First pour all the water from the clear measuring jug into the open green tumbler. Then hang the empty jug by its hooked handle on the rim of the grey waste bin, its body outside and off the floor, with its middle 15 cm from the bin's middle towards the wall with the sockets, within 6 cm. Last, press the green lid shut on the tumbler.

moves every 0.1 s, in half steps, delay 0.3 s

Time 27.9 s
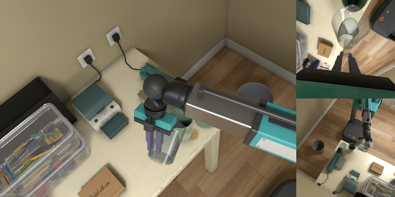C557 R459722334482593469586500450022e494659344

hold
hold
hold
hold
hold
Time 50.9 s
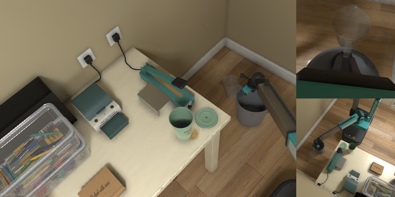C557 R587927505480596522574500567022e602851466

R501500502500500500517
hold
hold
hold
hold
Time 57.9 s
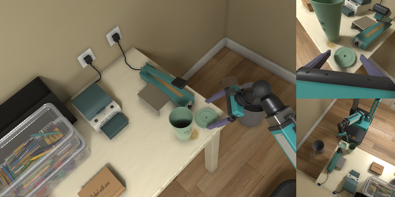C557 R512781394428569506508500600123e573741370

R496512500
R496506500
hold
hold
R500500500500500500460
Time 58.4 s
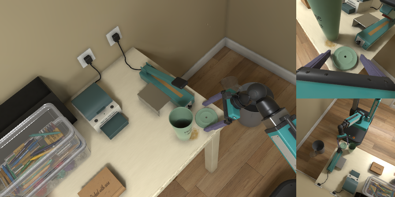C557 R509786394428570505508500600123e570746370

R500500500500500500460
R500500500500500500460
hold
hold
R500500500500500500460
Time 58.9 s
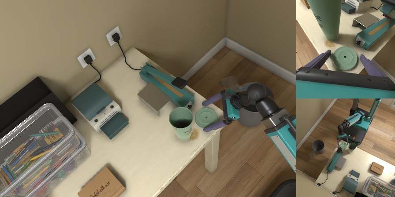C557 R508786394428570505508500600123e570746370

R500500500500500500490
R500500500500500500490
R500500500500500500490
hold
hold
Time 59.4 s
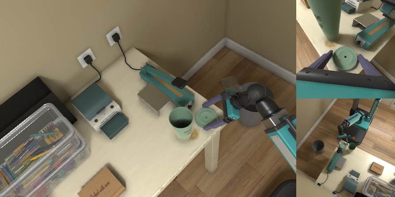C557 R508786394428570505508500600107e570746370

hold
hold
hold
R501490502
R503476501
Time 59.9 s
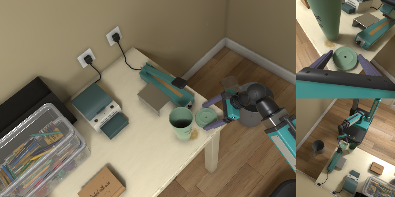C557 R508786394428570505508500600107e570746370

R504456503
R504438503
R504420503
R504410503500502500500
R501406502500504500500
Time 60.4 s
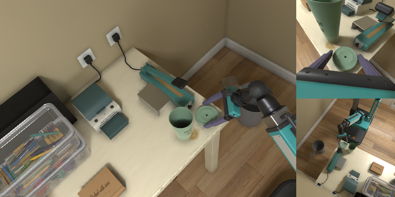C557 R509780395429570506508500600107e570742371

R497406499500504500500
R491408496500508500500
R485410492501512502500
R474416484501516502500
R464422478499518503500
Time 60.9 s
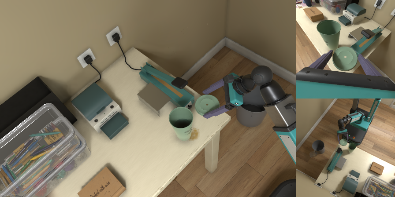C557 R509755395429570508511500599107e569722371

R450438470498520501500
R442454463500522500500
R434474456501520502500
R430488453501516502500
R434500456500510500500
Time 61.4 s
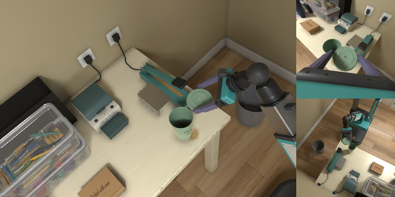C557 R500735389431570519527500596107e561703362

R443508460500506500500
R460510471
R475506482
R486502491498500501500
hold
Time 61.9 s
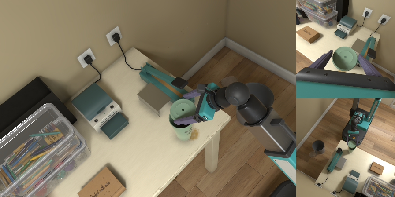C557 R483734378434570528538499592107e545701347

hold
hold
hold
hold
hold
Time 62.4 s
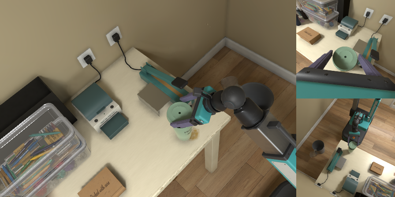C557 R481735377434570528539500592107e542702345

R501508502500500496500
R501518502498500492500
R499528503495500491500
R500532504494500489500
R500526504
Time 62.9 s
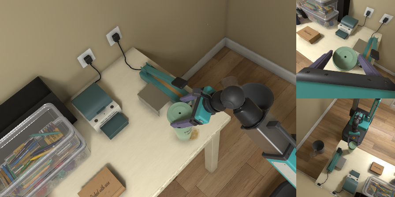C557 R481736377435571527538500592107e542702345

R501520502500500496500
R504512498
R504506498
R505502497501500502500
R504502498501500506500
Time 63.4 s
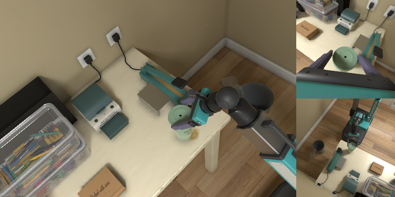C557 R481742377440576526539500592107e539704347

R502502499502500508500
R501502502505500509500
hold
R500500500
hold
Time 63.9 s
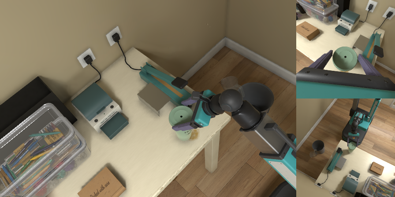C557 R482743377436572527538500592107e541707346

hold
R500500500
hold
hold
R500506500
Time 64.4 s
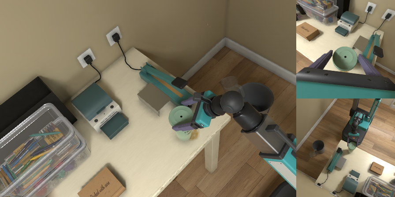C557 R482743377435571527539499592107e542709345

R500512500
R500514500
R501516502500500500500
R500520500
R500524500
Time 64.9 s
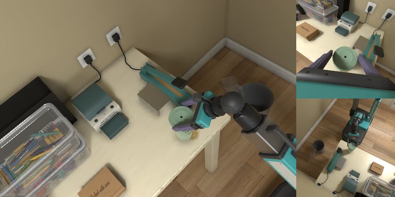C557 R482744377435571527539500592107e542709345

R500524500
R498522501
R498524501
hold
R498524501
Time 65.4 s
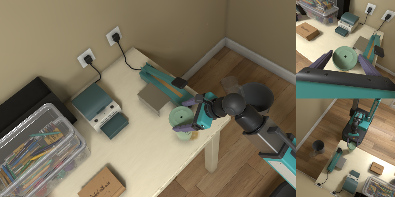C557 R482745377434569528538499592108e543711345

hold
hold
R498508501499502498521
R498512501498502496500
R500510500
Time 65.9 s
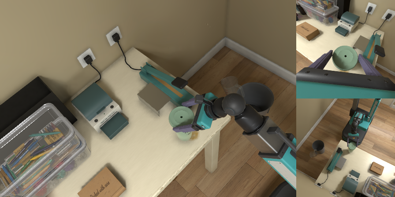C557 R482746377434570528538499593107e543712345

R500506500
R498498501
R502492499
R502492499
R502490499
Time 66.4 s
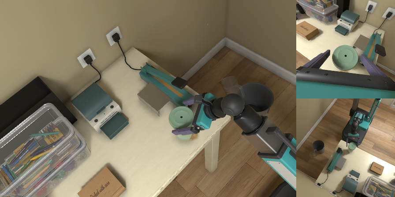C557 R482747377435571528539500592128e543712344

R503478501
R504464500
R508446498
R512430496
R513412495
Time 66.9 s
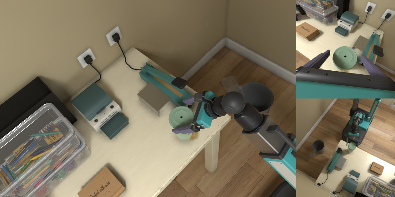C557 R482743377435571528539500592128e543709344

R512406493
R511412494
R510424497
R508444498
R504466498
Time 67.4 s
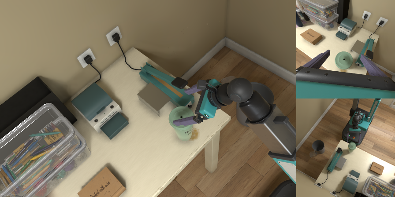C557 R486722375435571528539500592128e545691344

R502484499
hold
hold
hold
hold
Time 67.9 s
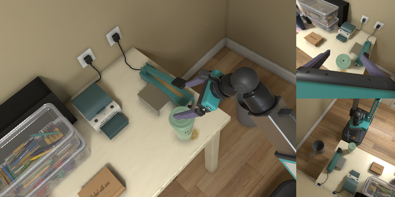C557 R487711375435571528539500592128e545679344

hold
hold
hold
hold
hold
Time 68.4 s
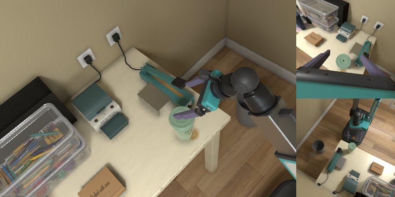C557 R487711375435571528539500592128e545679344

hold
hold
hold
hold
hold
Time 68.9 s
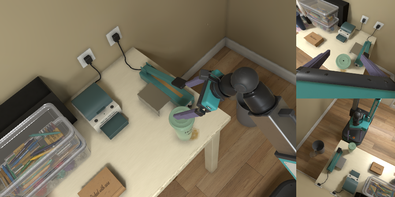C557 R487711375435571528539500592128e545679344

hold
hold
hold
hold
hold
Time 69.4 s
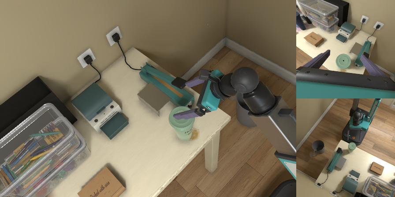C557 R487711375435571528539500592128e545679344

done
